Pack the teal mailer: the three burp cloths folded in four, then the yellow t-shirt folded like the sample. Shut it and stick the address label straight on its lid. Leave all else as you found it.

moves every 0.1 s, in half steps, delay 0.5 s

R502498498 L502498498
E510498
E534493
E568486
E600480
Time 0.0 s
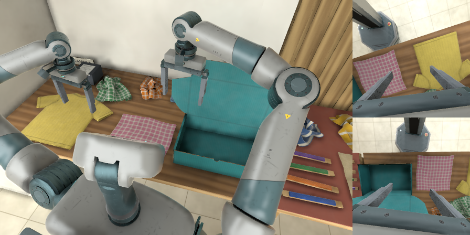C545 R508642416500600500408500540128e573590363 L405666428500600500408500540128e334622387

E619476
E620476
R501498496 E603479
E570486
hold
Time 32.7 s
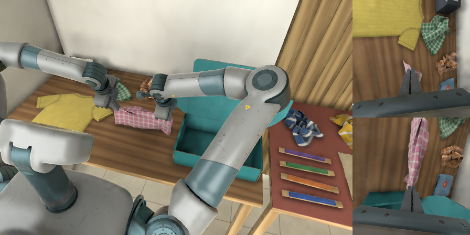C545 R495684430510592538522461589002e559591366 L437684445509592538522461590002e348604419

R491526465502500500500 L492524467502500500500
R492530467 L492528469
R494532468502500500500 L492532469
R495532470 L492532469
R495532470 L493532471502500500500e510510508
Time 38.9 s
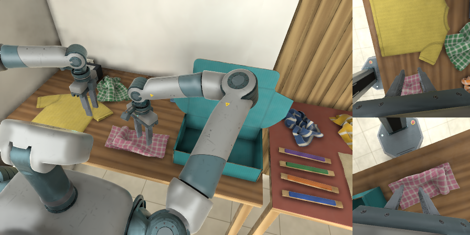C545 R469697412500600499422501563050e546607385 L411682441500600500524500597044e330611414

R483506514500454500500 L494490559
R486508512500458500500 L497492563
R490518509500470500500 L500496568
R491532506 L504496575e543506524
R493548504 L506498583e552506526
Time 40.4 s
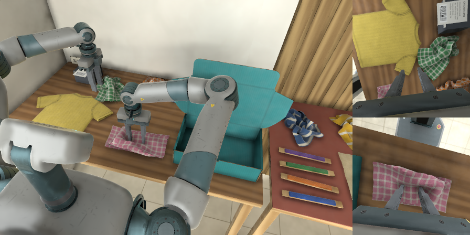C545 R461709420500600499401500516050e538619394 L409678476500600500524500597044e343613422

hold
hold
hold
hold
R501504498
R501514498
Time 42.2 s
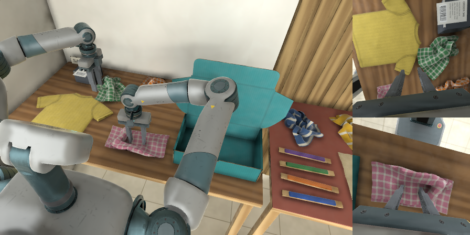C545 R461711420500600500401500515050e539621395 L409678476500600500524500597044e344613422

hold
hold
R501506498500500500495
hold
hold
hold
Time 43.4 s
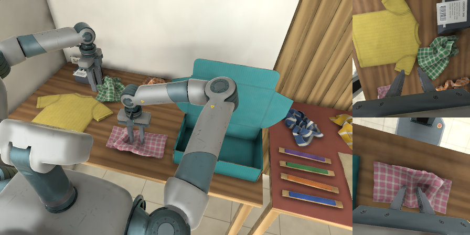C545 R461711420500600500401500515029e539621395 L409678476500600500524500597044e344613422

R501506498500500500497
hold
R501506498500500500495
hold
hold
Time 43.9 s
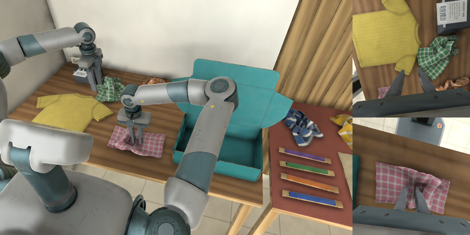C545 R461711420500600500401500515022e539621395 L409678476500600500524500597044e344613422

hold
R501508498500500500494
hold
R503506497
hold
R501506498500500500495
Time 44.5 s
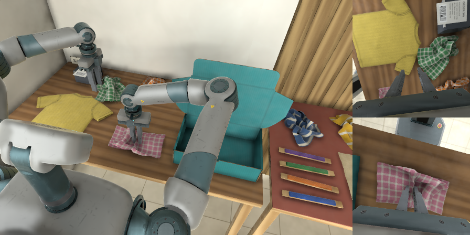C545 R461711420500600500401500515015e539621395 L409678476500600500524500597044e344613422

R501506498500500500495
R501506498500500500495
R501506498500500500495
hold
hold
hold
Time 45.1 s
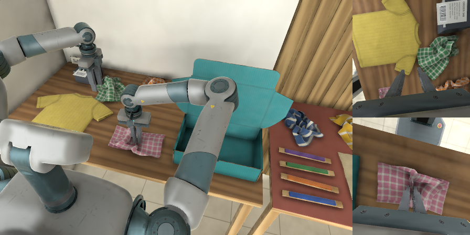C545 R461711420500600500401500515009e539621395 L409678476500600500524500597044e344613422

hold
R501482498
R501464498500502500500
R501446498
R501440496
R501440496
R501440498500502500500
R501442498
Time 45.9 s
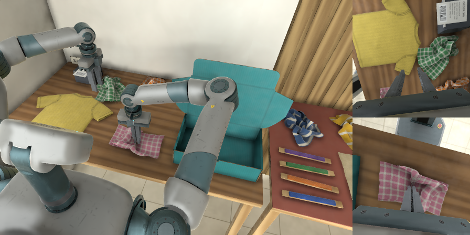C545 R461709420500600500401500515003e539620394 L409678477500600500524500597044e344613422

R501446498e501470487
R501448498500502500500
R503450497
R506450499500504500500
R508454500
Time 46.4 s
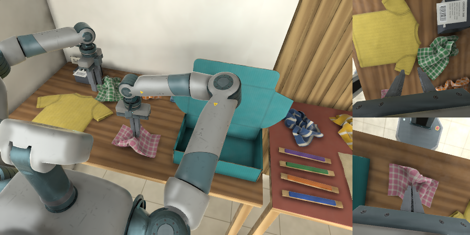C545 R461697420500600500401500517003e540613392 L409678476500600500524500597044e344613422

R509454502
R510456500500502500500
R512456499500504500500
R514456499
R518454500500504500500
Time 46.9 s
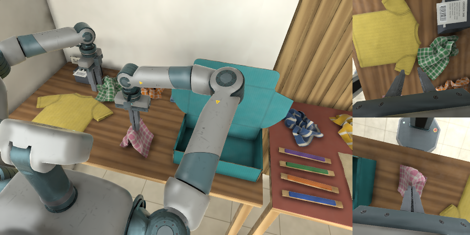C545 R462687420500600500402500519003e540607389 L409678476500600500524500597044e344613422

R524454498500504500500e516478480
R533454494500506500500
R539458492500506500500
R531468492
hold
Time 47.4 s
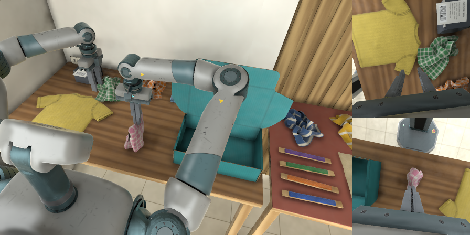C545 R464678421500600500402500521003e542604386 L409678476500600500524500597044e344613422

hold
hold
hold
hold
hold
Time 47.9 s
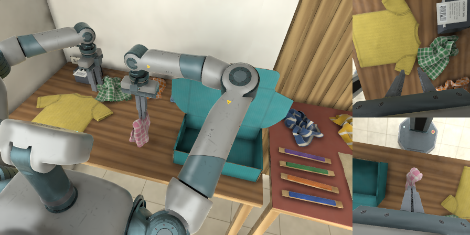C545 R470670420500600500403500524003e546600381 L409678476500600500524500597044e344613422

hold
hold
hold
hold
hold
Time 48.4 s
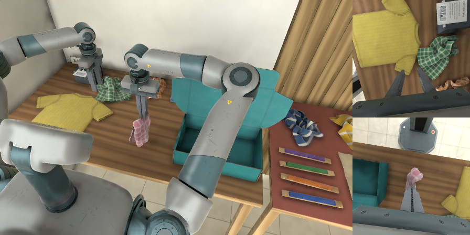C545 R470670420500600500403500524003e546600381 L409678476500600500524500597044e344613422

hold
hold
hold
hold
hold
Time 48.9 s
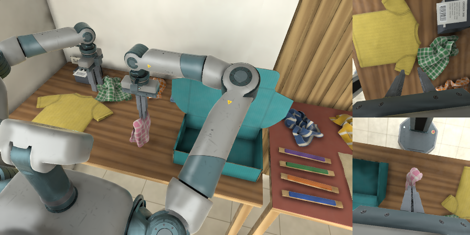C545 R470670420500600500403500524003e546600381 L409678476500600500524500597044e344613422

hold
R516480498
R531460499
R541446500
R545444499
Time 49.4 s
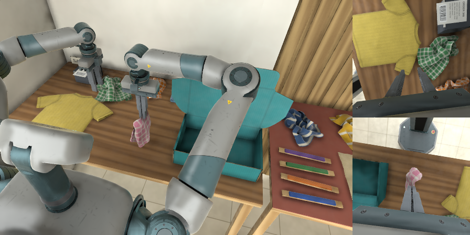C545 R470670420500600500403500524003e546600381 L409678476500600500524500597044e344613422

R545450497
R547454497
R549462496e525490475
R549468496
R550476496
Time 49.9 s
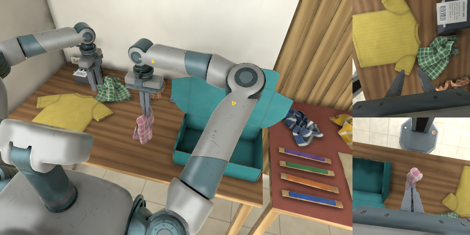C545 R476663420500600500403500524003e550598378 L409678476500600500524500597044e344613422

R550480496
R552484495
R554486495
R554488493
R554488493e531504474
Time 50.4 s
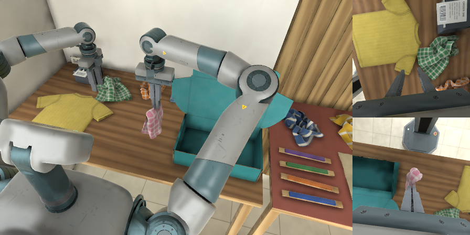C545 R486656420500600500403500524003e556596372 L409678476500600500524500597044e344613422

R556490492
R556490492
R556492492
R556496492
R558500492
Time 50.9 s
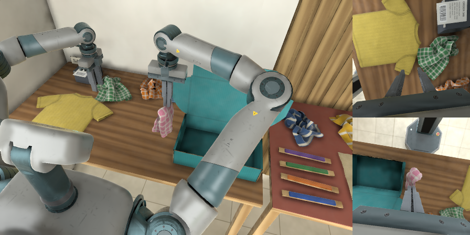C545 R497653419500600500403500524003e563598367 L409678476500600500524500597044e344613422

R562504491
R564510493501502498500
R564516491e534520471
R555522491e531520476
R544524493500500500500e526520481
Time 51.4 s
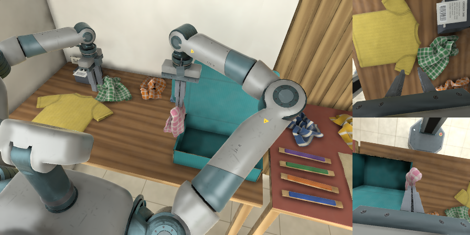C545 R509652418500600500403500524003e570600361 L410678476500600500524500597044e344613422

R528526495
R514532497
R505538497
R501542498
R501546498
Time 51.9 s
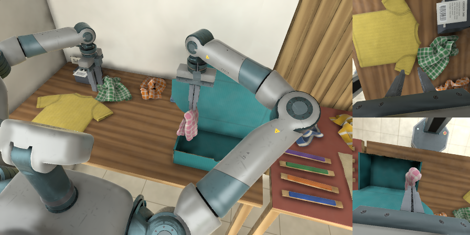C545 R521655417500600500403500524003e577604355 L410678476500600500524500597044e344613422

R501552498
R501558498
R500558498e508526506
R499542496e507518502
Re502508501
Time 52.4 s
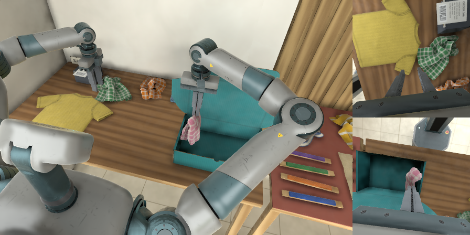C545 R523664417500600500403500524003e580608355 L410678476500600500524500597044e344613422

hold
R500500498
hold
hold
hold
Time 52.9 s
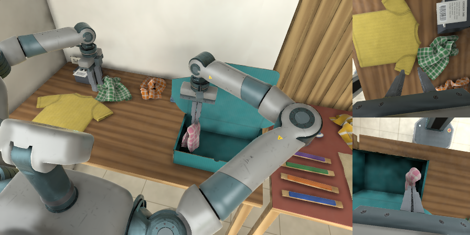C545 R523674417500600500403500524003e582613355 L410678476500600500524500597044e344613422

hold
R498496499
hold
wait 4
R500512498501500506500
R500526498502500510500
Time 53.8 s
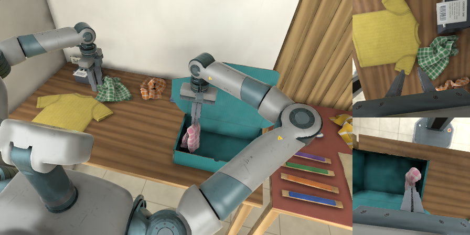C545 R523674417500600500403500524003e582613356 L410678476500600500524500597044e344613422

R501534498503500514500
R503534497503500514500
R505528497503500514500
R509524496503500512500
R515520494503500512500
R521518493502500510500
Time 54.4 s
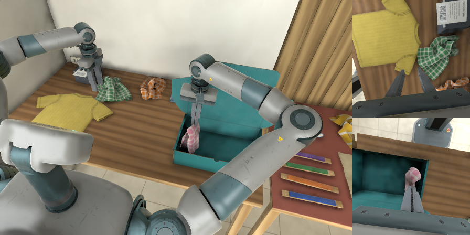C545 R523677417497600501403497524003e584616354 L409678476500600500524500597044e344613422

R523518492502500510500
R525518492504500509500
R525518492504500509500
R525520492502500508500
R523522492502500508500e517520475
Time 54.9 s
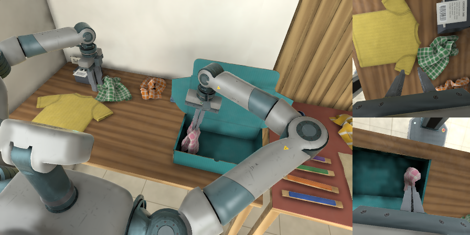C545 R525683416488599503404487524003e589622349 L410678476500600500524500597044e344613422

R523524492502500508500e515518476
R525524492502500508500
R527526491502500508500
R527526491502500508500
R527526491502500508500
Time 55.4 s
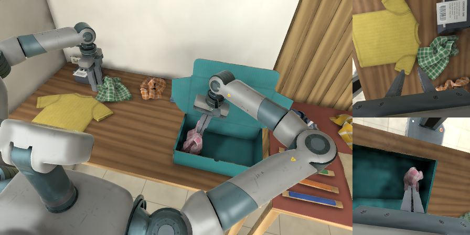C545 R530687415481598505405481524003e593628343 L410678476500600500524500597044e344613422

R525524492502500508500
R527526491502500508500
R527526491502500508500
R527526491501500506500
R527526491501500506500
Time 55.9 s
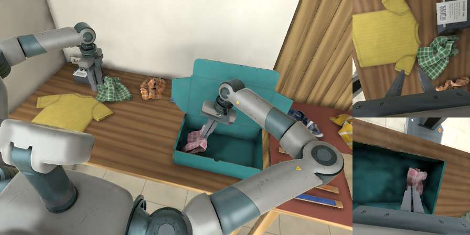C545 R536693414475597506406475523003e597632337 L410678476500600500524500597044e344613422

R527526491503500505500
R529526491503500505500
R529524491501500506500
R529522491501500506500
R527522491
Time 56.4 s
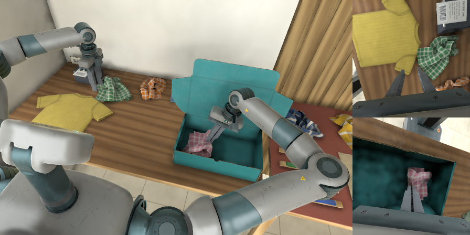C545 R541698412470595507408469523003e600637331 L410678476500600500524500597044e344613422

R527520491501500504500
R527518491
R527518491501500504500
R527516491
hold
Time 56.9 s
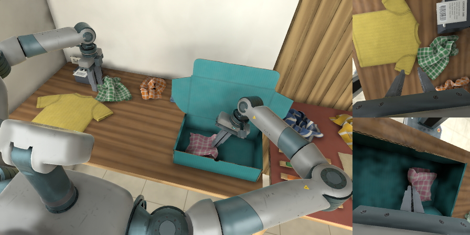C545 R548704411466594508409465522003e602642325 L410678476500600500524500597044e344613422

hold
R501500498
R500498498
hold
hold
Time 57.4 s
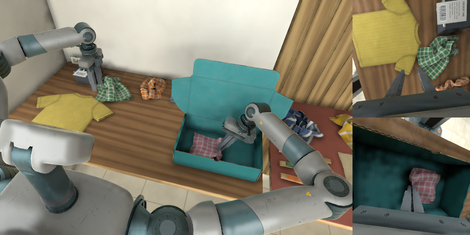C545 R554708409463593509410462522003e603644321 L410678476500600500524500597044e344613422

R502496500499500496514
R504494499498500490531e498486509
R508490498499502486500
R511490495498502484503
R519484493496500483500
R525480492495500479503
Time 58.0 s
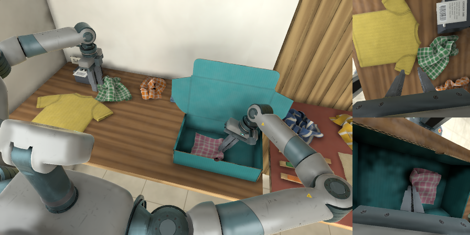C545 R555709409464593509410463522014e603644321 L410678476500600500524500597044e344613422

R527472491494500477500
R523466492494500477500
R513456495495500479500
R500446500495500481504
R491436504495500481500
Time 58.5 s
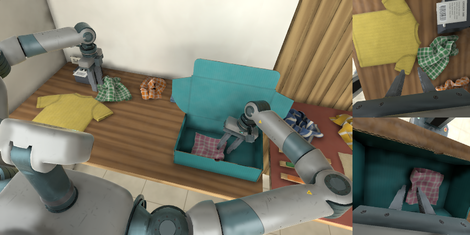C545 R558706408475597506406474523040e602641323 L410678476500600500524500597044e344613422

R483432506496500483500e480456544
R475434508497500486500e479456542
R471442507498500490504
R466448511498500492500
R460452512499500494500
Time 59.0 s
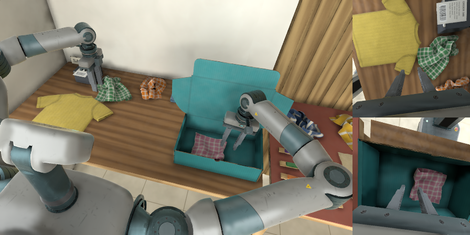C545 R560697408490599503404489524044e600635327 L410678476500600500524500597044e344613422

R454454515499500494500
R452458516499500494500
R464472511
R478486503500500498503
hold
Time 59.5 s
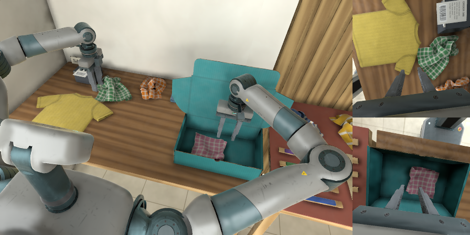C545 R554686410498600501403497524048e597627335 L410678476500600500524500597044e344613422

R500498498
hold
hold
hold
hold
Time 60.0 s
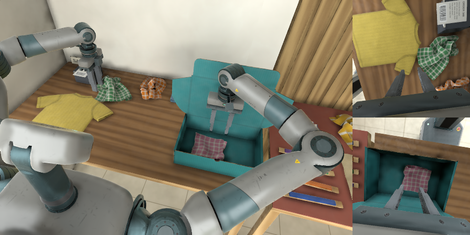C545 R548680412500600500403500524051e593623341 L410678476500600500524500597044e344613422

L495500505500486500500
L493500512500472500497
L490502517500460500500
R498498499 L488504519500456500500
L488506519500456500500
L488508519500456500500
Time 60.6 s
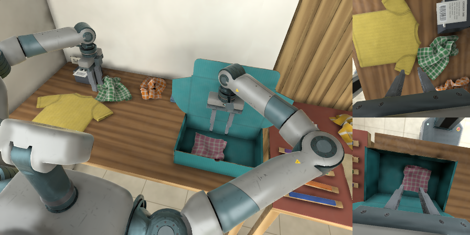C545 R548680413500600501403500524051e593623341 L410678477500600500522500597044e344613422

L488510519500456500500e516500506
L490512519500456500496
L490512519500456500500
L490514517500456500497
L490516517500456500500
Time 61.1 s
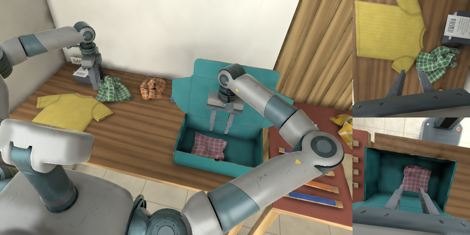C545 R548680413500600501403500524051e593623341 L408679481500600500492500600041e345614423

L490518517500456502500
L492520516500456502500
L492522516502456500497
L492524516502456500500e512508507
L490524517502456500500
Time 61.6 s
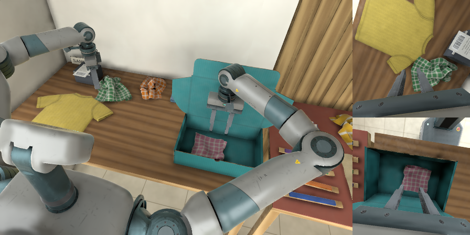C545 R548680413500600501403500524051e593623341 L405682485500600499461501592037e346614423

L492524516500456500500
L492526516500456500500
L493530514500456500500
L491532515500456500496
L491532515500456500500e515514509
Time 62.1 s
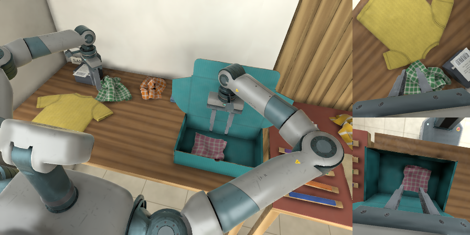C545 R548680413500600501403500524051e593624341 L404687489500600500433500575034e348616425

L491534515500458500500
L493540514502462500500
L493550514502470500500
L493564514500474500500
L493570514500478500500
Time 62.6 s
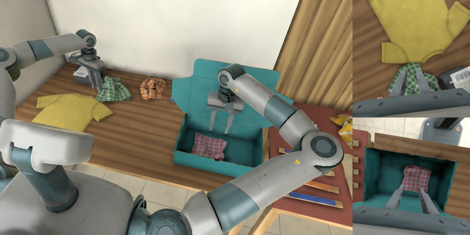C545 R548680413500600501403500524051e593624341 L402695493500600499411500546030e350619426

L496554507500484500500
hold
hold
hold
hold
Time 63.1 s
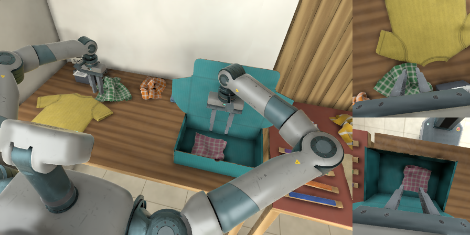C545 R548680413500600501403500524051e593624341 L401705496500600499404500528030e351624428

hold
hold
hold
L498498499
hold
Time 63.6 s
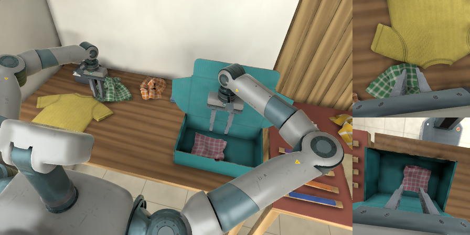C545 R548680413500600501403500524051e593624341 L401709497500600499403500524030e351626429

hold
L498504499
L498514499
L498518499
L500518498
L500514498
L500514498
L500512498
L500510498500500500500
L500508498
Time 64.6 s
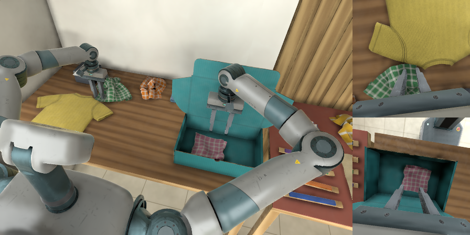C545 R548680413500600501403500524051e593624341 L400711497500600499403500524030e351628429

hold
L500508498500500500494
hold
hold
L499506496
L500506498500500498494
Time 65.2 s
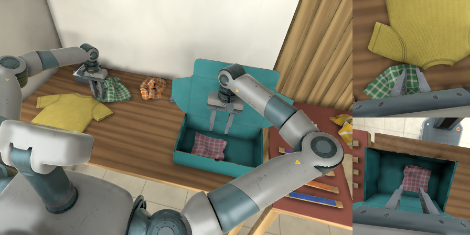C545 R548680412500600501403500524051e593624341 L400711497499600500403499524030e351628429

hold
hold
L500508498
L500508498500500500494
hold
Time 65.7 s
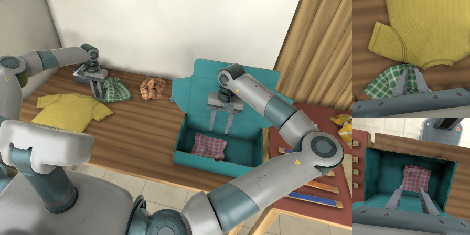C545 R548680412500600501403500524051e593624341 L401711497499600500403499524018e351628429

hold
L497506497
L497508497500500500495
hold
hold
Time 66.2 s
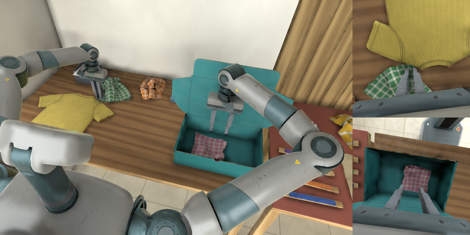C545 R548680412500600501403500524051e593624341 L401711497500600499403500524013e351628429

hold
L498506499500500500495
L498508499
hold
hold
hold
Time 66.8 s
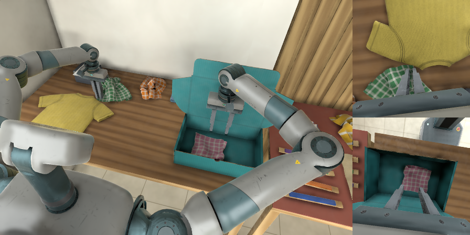C545 R548680412500600501403500524051e593624341 L401711497500600500403500524011e351628429

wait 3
L502494501500502500500
L505488505500504500500
L508478506500506500500
L509472504502506500495
L510464500502508500500
L512462497502512500500
L513460495500516500500
L516458496500516500500
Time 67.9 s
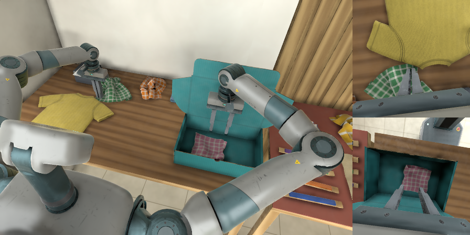C545 R548680413500600500403500524051e593624341 L401710497500600500403500525002e352628429

L517456494500516500500
L517456494500514500500
L511468493500510500500
L505482497
hold
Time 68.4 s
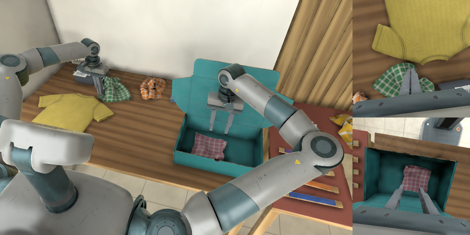C545 R548680413500600501403500524051e593624341 L404703498500600500406500533001e354625429

hold
hold
R487492497499510502503 L507476494502510500500e508488498
R474488496499518506507 L513454493506520499500e507472494
R464484496500526508500 L520434491508528498500
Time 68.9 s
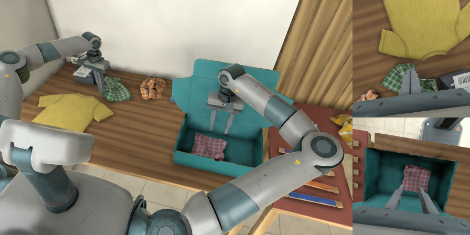C545 R548680413500600501403500524051e593624341 L407697497500600500408500540001e355622429

R462482497500528510504 L520432491510530500500
R463482499500530510500 L522430490510530500500
R463484499500530510504 L520434491510530500500
R461484499500530510500 L520432491508530500500
R460484497500528510504 L520434491508530500500
